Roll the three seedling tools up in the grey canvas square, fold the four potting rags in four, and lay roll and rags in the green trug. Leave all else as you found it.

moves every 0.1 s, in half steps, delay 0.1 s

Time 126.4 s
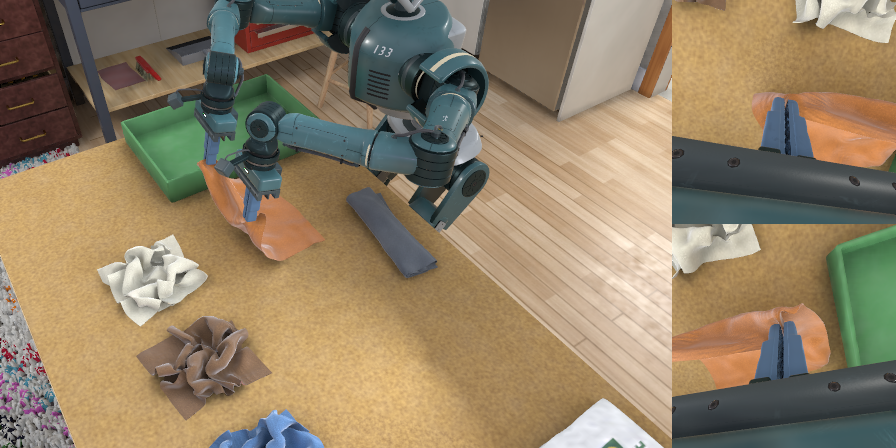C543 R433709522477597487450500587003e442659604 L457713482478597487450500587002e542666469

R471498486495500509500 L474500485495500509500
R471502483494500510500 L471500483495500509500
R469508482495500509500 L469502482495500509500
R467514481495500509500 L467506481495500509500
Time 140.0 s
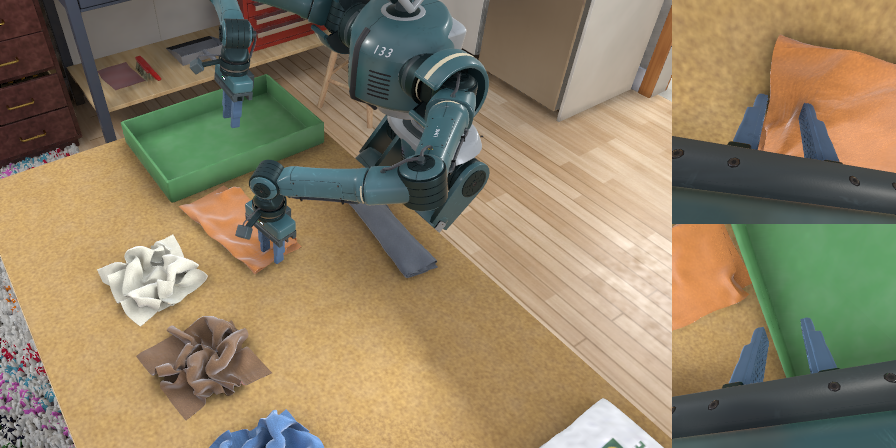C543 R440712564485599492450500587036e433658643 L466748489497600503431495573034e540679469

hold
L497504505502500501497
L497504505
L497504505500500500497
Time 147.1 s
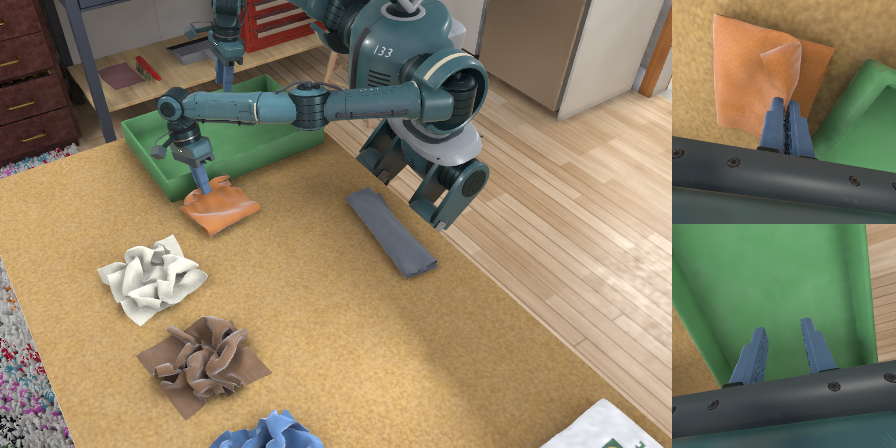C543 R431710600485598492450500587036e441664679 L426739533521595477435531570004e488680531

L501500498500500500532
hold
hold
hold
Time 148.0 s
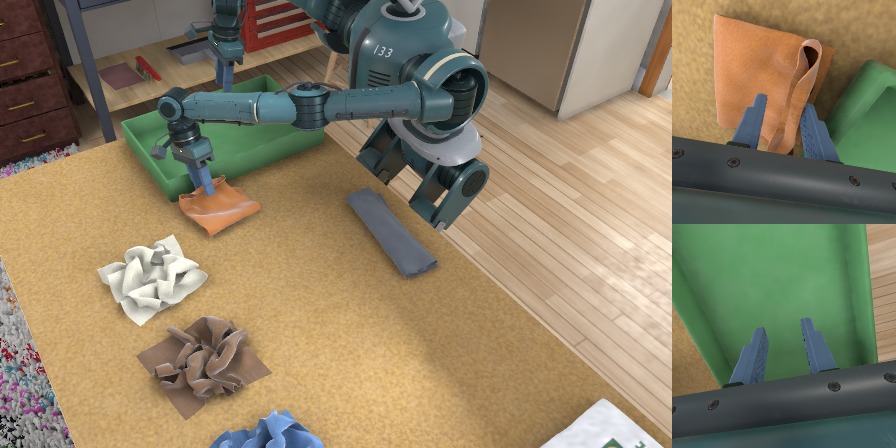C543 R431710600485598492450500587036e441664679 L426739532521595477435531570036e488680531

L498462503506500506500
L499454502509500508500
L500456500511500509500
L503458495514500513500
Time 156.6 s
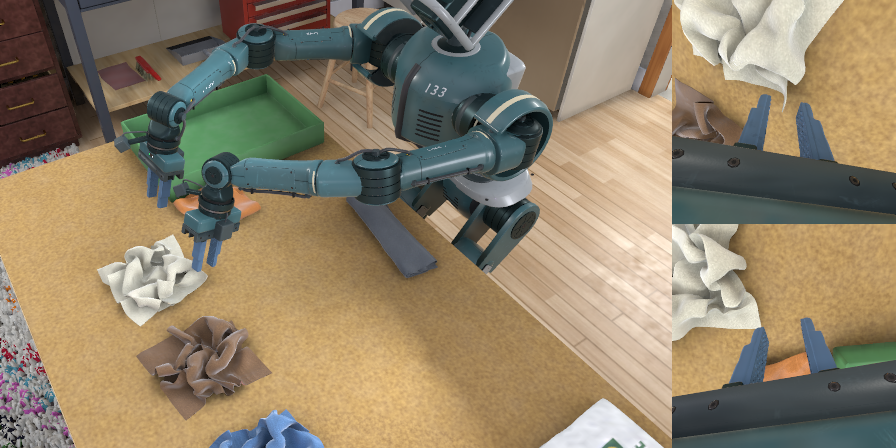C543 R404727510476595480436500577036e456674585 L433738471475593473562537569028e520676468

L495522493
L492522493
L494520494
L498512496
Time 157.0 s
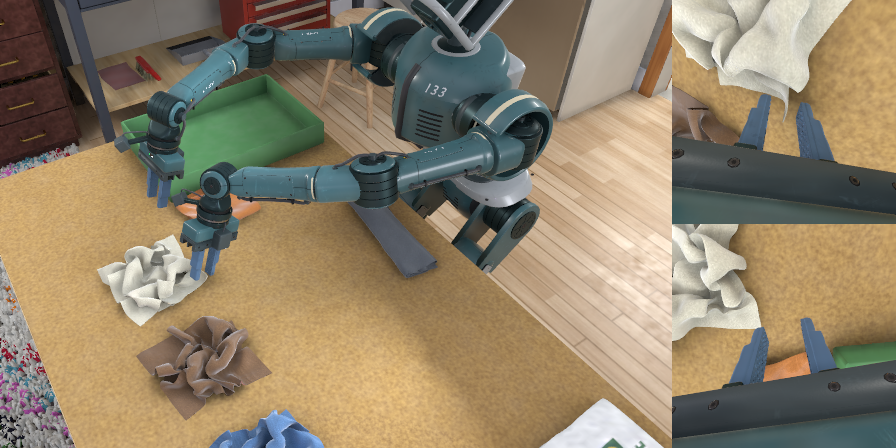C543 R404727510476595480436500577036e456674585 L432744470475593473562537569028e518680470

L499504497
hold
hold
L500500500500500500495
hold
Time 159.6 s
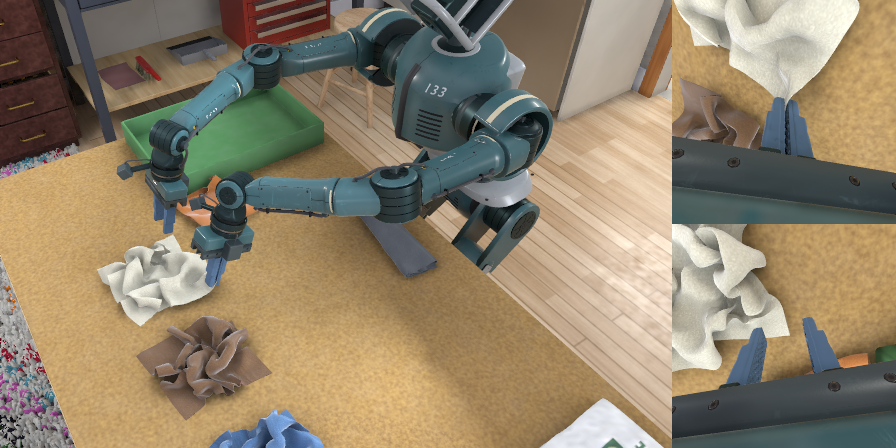C543 R408737498480597486445500583040e461680568 L440739460470593478575538555002e530675453

R503504495
hold
hold
hold
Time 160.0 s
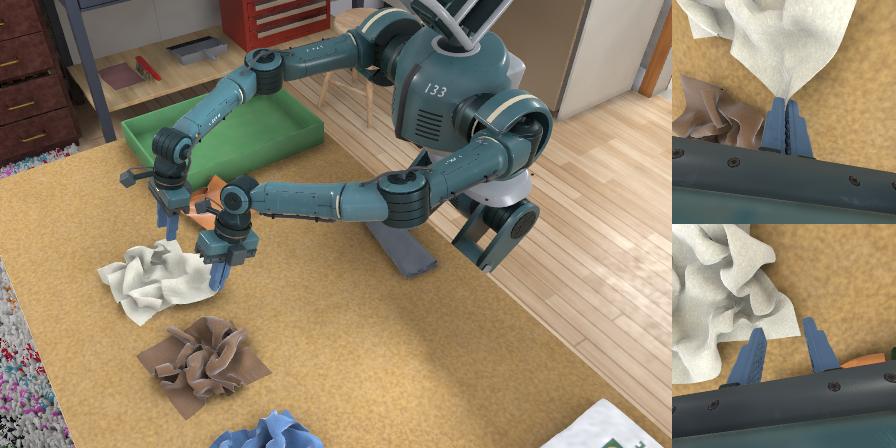C543 R409738497480597487445500584040e462680567 L441739458470593479576537553002e530675452

R500510500
R502522501498500499500
R502528501
R502526501498500499500
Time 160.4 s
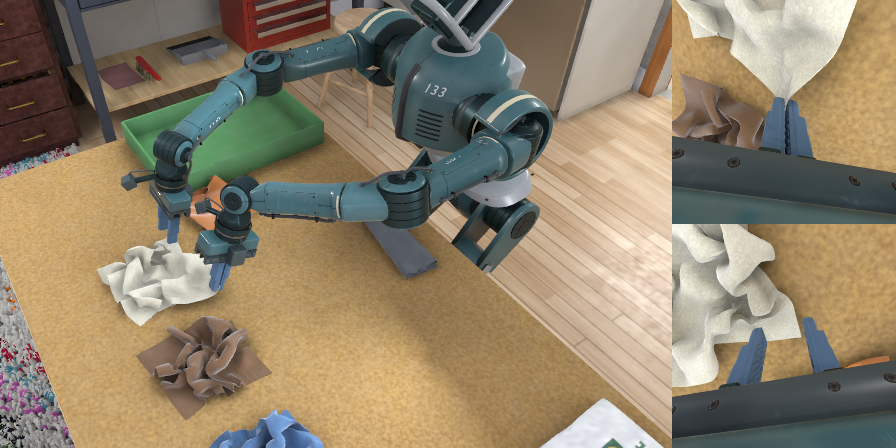C543 R409742497480597486445501584040e461682568 L441739458470593479576537553002e530675452

R503526502498500499500
R502524501498500499500
R502516501
hold
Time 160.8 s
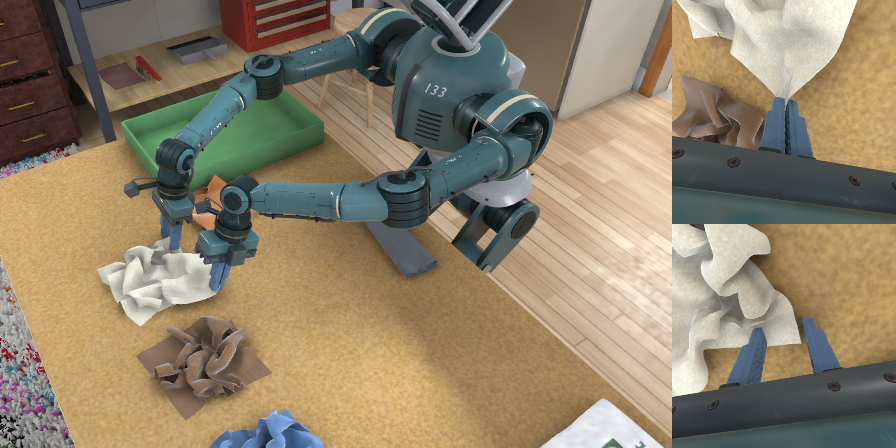C543 R410747497481597485446502584040e461684568 L441739458470593479576537553002e530675452

hold
R501504498501500498497 L500500500
R502504497
R502502497500500500497
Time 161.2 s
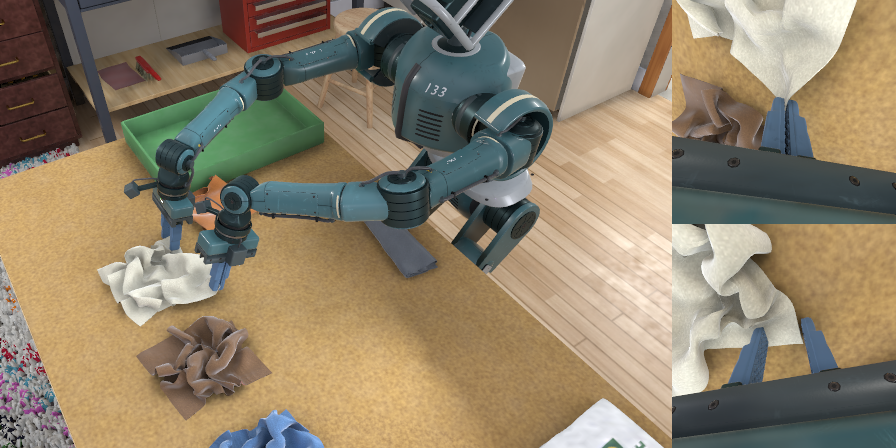C543 R410747497481597485446503584036e461684568 L441739458470593479576537553002e530675452

hold
R502504497500500500497
R503502495
R503502495500500500497
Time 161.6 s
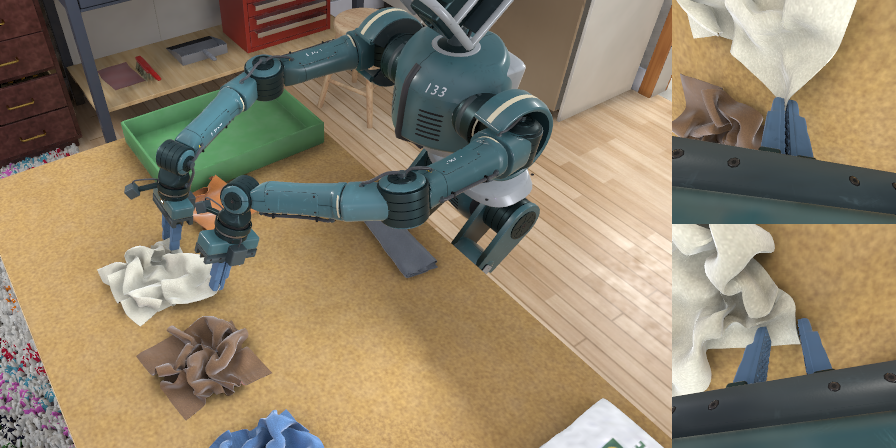C543 R410747497481597484446503584030e461684568 L441739458470593479576537553002e530675452

L500500500
R504504498500500500497
R505504496
R502504497501500498497
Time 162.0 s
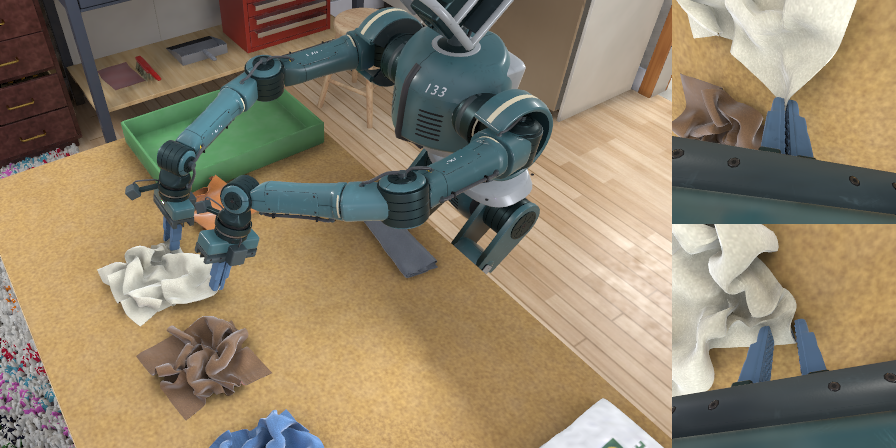C543 R411747496481597484446503584024e462684567 L441739458470593479576537553002e530675452

R503504495
R502504497500500500497
R503504495
R502504497502500501497
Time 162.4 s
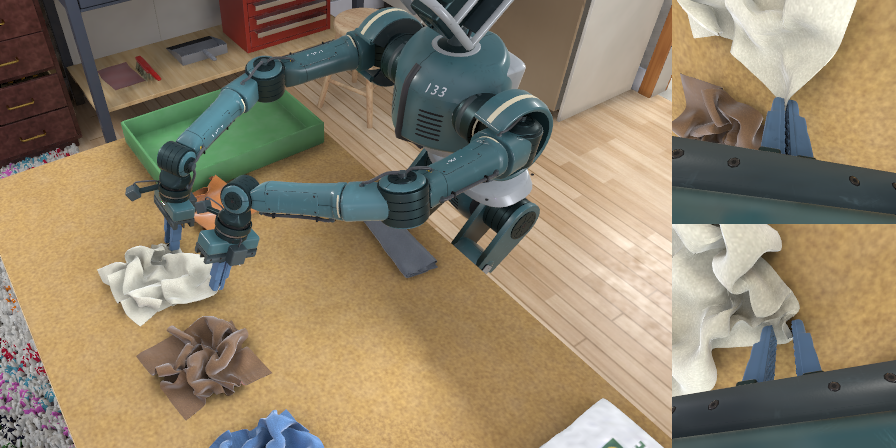C543 R411747495481597484446503584018e462684567 L441739458470593479576537553002e530675452

R505504496
R505504496500500500497
hold
R502504497501500498497
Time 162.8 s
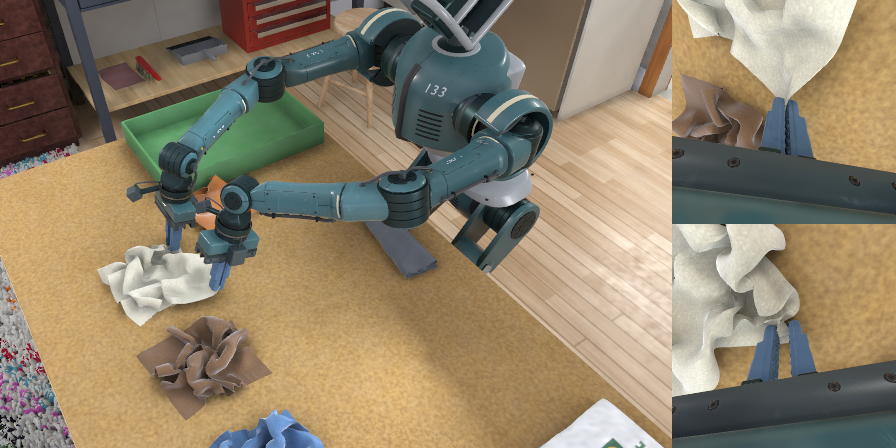C543 R412746494481597484446503584012e462684566 L441739458470593479576537553002e530675452

hold
R500504500500500500497
hold
hold
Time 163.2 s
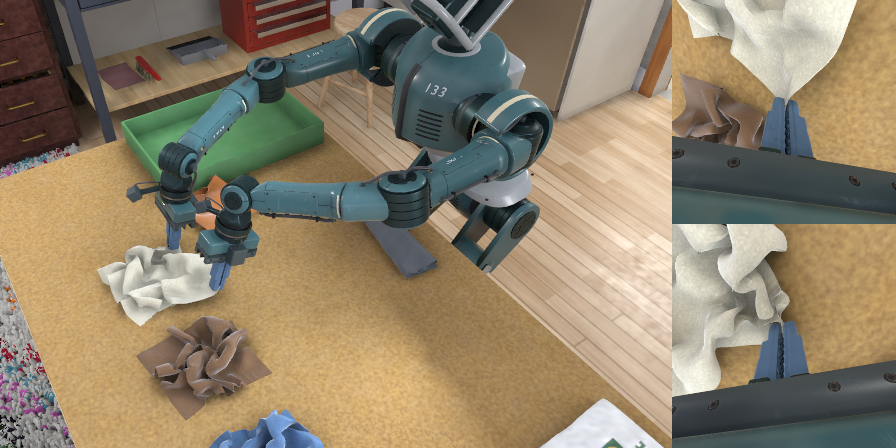C543 R412746494481597485446503584004e462684566 L441739459470593479576537553002e530675452

R500504500500500500497
hold
hold
hold
R499488502496502500500 L499490495499504502500
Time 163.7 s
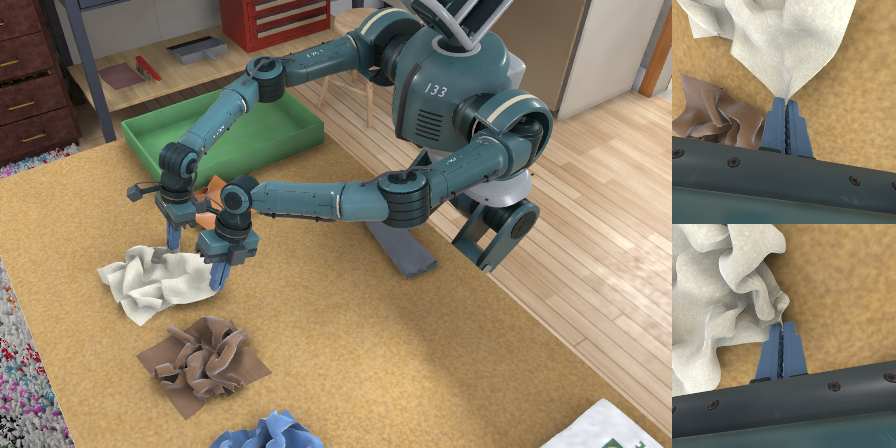C543 R412746494481597484446503584002e462684566 L441739458470593479576537553002e530675452

R497470505490504501505 L498478492498508503500
R495458509486506504500 L496470491498508503500
R498456508485506503500 L498468492499508502500
R498452508485506503500 L500464493499508502500
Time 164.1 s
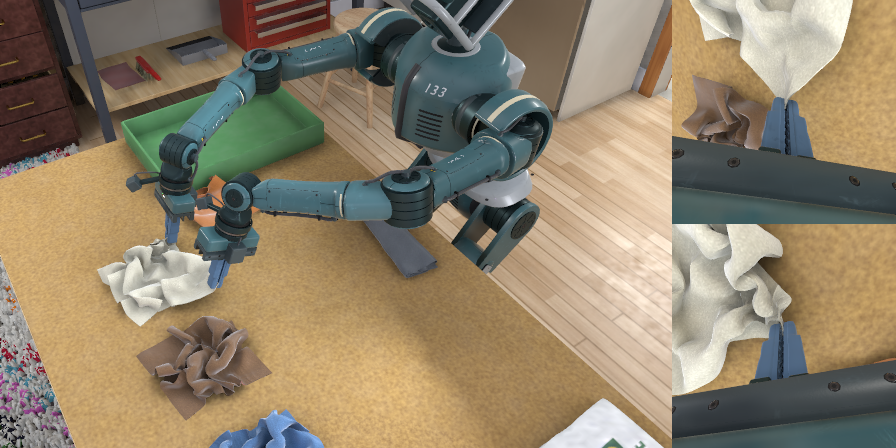C543 R411741495479595479448507585002e459681572 L441735457467592479577539550002e531673451

R499450506486504501500 L501462494498508503500
R499446506487502502500 L501458494497504505500
R500442507487502502500 L501454494497500505500
R500438507487502502500 L503450495497500505500
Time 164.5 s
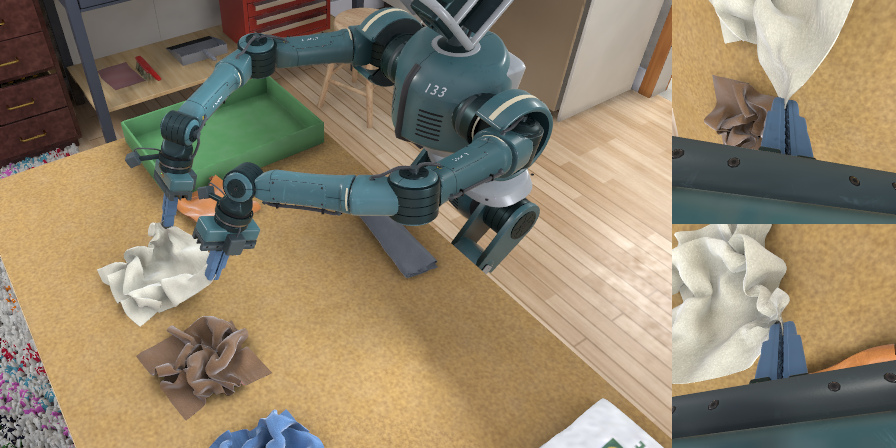C543 R411730497477592469450516585002e457677581 L441726455464591479579542545002e534669449

R502436508487502502500e495470532 L504446493497500505500
R505432507487502502500e498464531 L503442495497500505500
R505430507488502500500e499470530 L503440495497500505500e512466500
R507430509488502500500 L505440496498500503500
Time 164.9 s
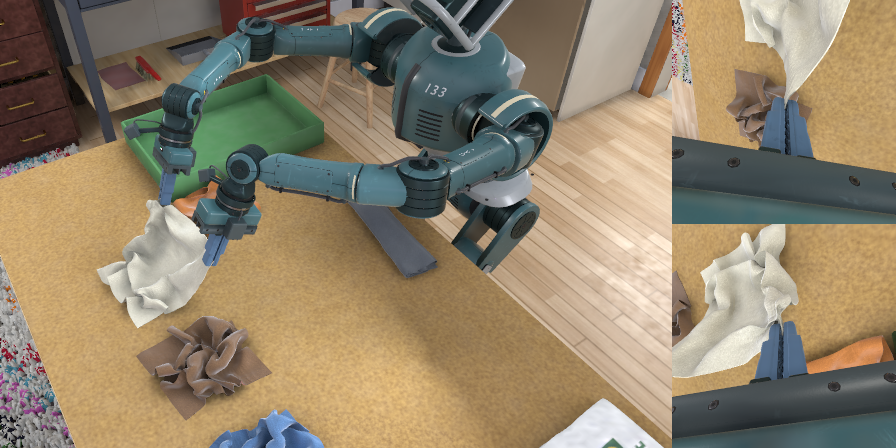C543 R412716498475588461451523584002e456670589 L441715454460589477577546544002e536664448

R508430507487502502500 L506438494498500503500
R510430506488502500500 L507436492497500505500
R515428506491502499500 L509432493
R520422505491500499500 L515426497498500503500
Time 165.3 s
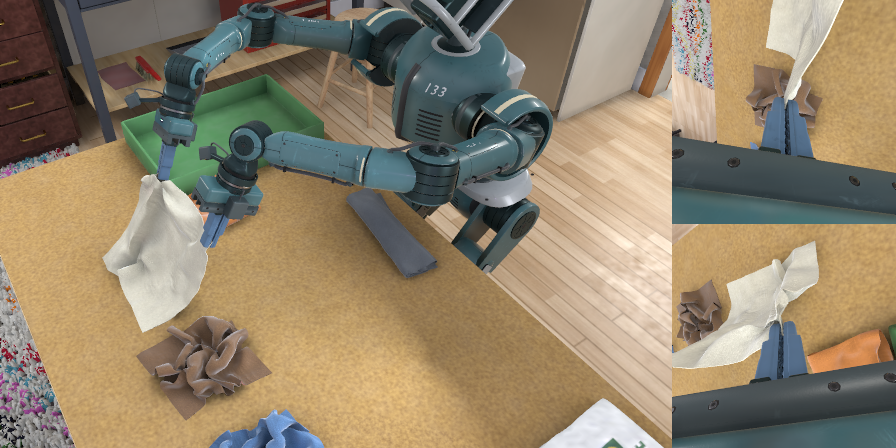C543 R414698500473584453453531582002e456663596 L443699453457587475575550543002e540655447

R524416502492500498500 L522420499
R530414504492500498500 L530414501499500502500
R535418504492500498500 L534416501
R538428506492502498500 L538426506499500502500
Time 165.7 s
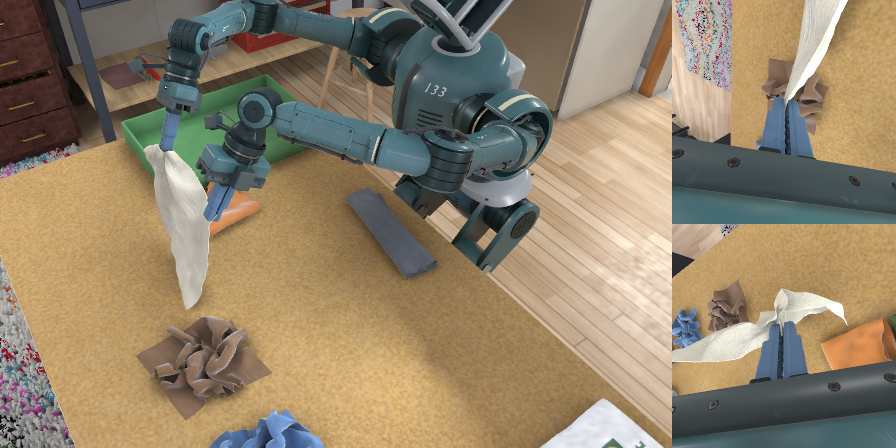C543 R419682501474582448453536581002e457658598 L447683452455586475574551543002e544650447

R542440504494502499500 L541440505
R546460504495500497500 L546460504
R550478506496498495500 L551478504499500497500
R557490506500498493500 L558490504502500492500
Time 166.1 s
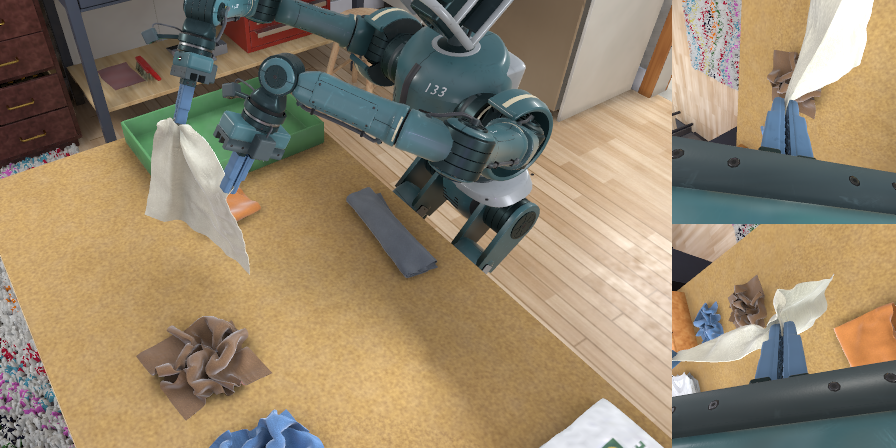C543 R429669502475579444455541579002e459653602 L458669454455585474574552543002e553643444

R569498505502496492500 L570498504506500490500
R580500505505494491500e507484511 L581500504507500488500e554494476
R588500508505494491500 L589502506507500488500
R590500509505496491500 L592500510507500488500
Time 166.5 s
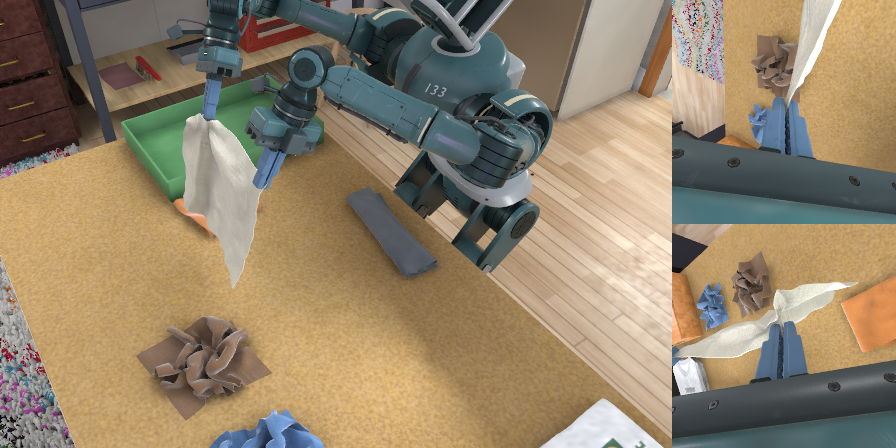C543 R443668503481581445455543578002e460651604 L471669454460589477577546544002e560643441

R589500510506496490500 L590502513507500488500
R586500516506494490500 L585502517507500488500
R579500519505494491500 L579502519507500488500
R570504523505496491500 L573502522507500488500
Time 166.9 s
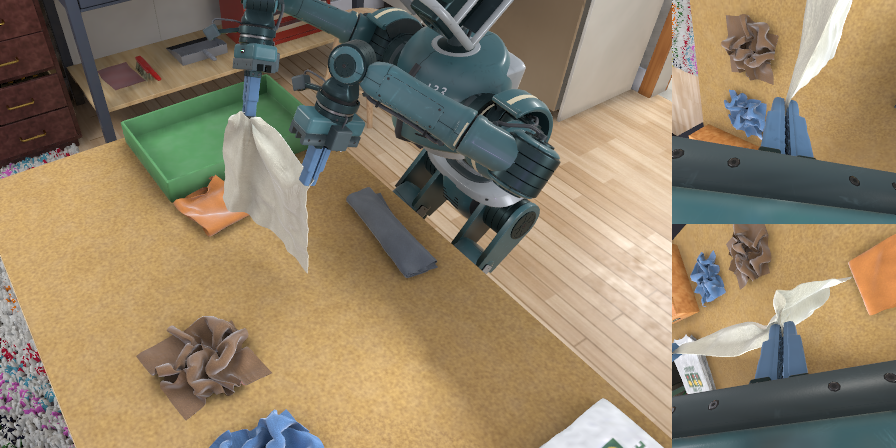C543 R464668507489585448455542578002e461648606 L493669457468593482581537546002e575644435

R567506523505496491500 L566506525506500490500e536500493
R564508526504496493500 L564510526505500491500
R563512527504496493500 L563512527505500491500
R561514526504496493500 L561516526505500491500
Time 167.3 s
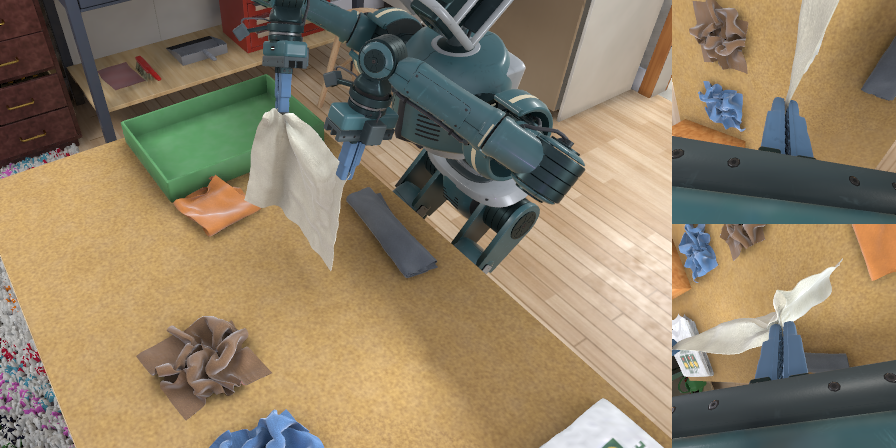C543 R479670512495587450455542579002e462647608 L507670463474596485583529548002e582645433

R561516526504496493500 L560518528505500491500
R558518527505496491500e505494512 L560520528505500491500
R554518527504496493500 L554518527505500491500
R532512516503498495500 L532512516
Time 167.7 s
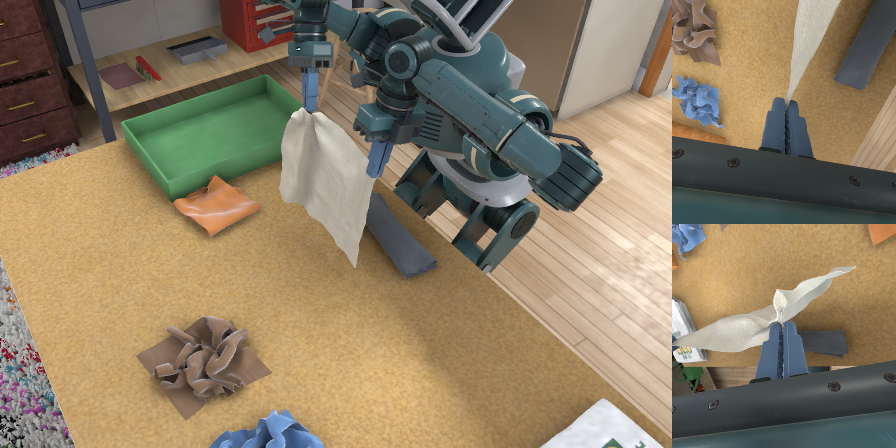C543 R491673517500588453455542579002e463646610 L519674468479597488584524549002e587647432

R510504506 L510504506
L500500500501500498500
hold
hold
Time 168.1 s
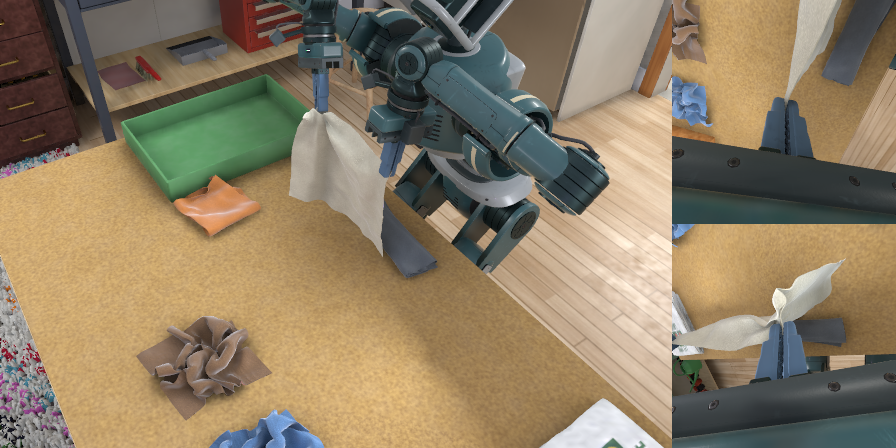C543 R495675519503589454455542579002e463646611 L523675470482598490585521549002e589647432

hold
hold
hold
hold
